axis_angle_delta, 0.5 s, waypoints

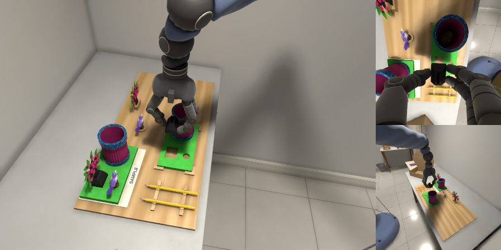R 824 -55 917, 1 0 -100, -94 -34 -1, 31, tips 0 -27 177, 15 26 178, -15 27 178. Base. Camera 569 408 1469, 28 -63 -72, -88 -47 7

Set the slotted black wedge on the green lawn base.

position: -0.5 0.4 -9.5; rotation: -0.07 0.90 -0.42 0.6; gripper: 1.6; thumb: 0.0 0.6 -0.2; index: 0.0 -0.5 -0.2; middle: 0.0 -0.5 -0.2
base: 0.0 0.0 0.0
